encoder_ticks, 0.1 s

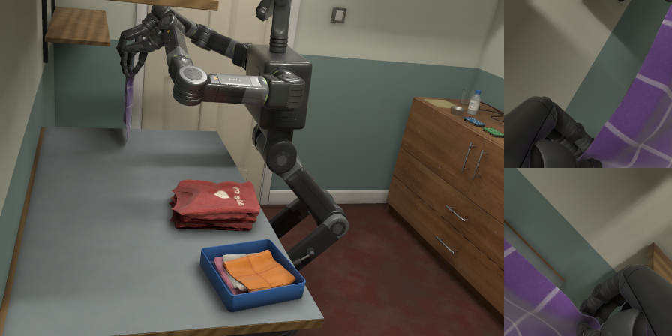R joints 95 63 -68 109 72 -75 32, 521 -282 285, 15 -1 -99, 96 22 14, 0, tips 16 46 121, 22 57 125, 4 55 123, -13 52 122, -27 54 109. L joints 93 10 -67 96 48 -95 49, 518 -53 284, 20 12 -97, -91 40 -14, 0, tips 15 -41 125, 23 -51 126, 4 -49 127, -13 -47 122, -28 -49 110. Torso joints 277. Base. Camera 593 1815 784, -26 -88 -40, -96 23 13
3132,2767,1272,3284,2872,1193,2409,0,16,46,121,22,57,125,4,55,123,-13,52,122,-27,54,109,3110,2156,1285,3136,2596,963,2602,0,15,-41,125,23,-51,126,4,-49,127,-13,-47,122,-28,-49,110,277,0,0,2048

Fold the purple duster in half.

3133,2766,1273,3292,2870,1187,2421,0,17,55,117,20,47,122,4,53,123,-13,52,122,-27,54,109,3109,2163,1286,3146,2596,956,2607,0,18,-64,115,20,-38,120,5,-41,123,-13,-47,122,-27,-49,110,277,0,0,2048
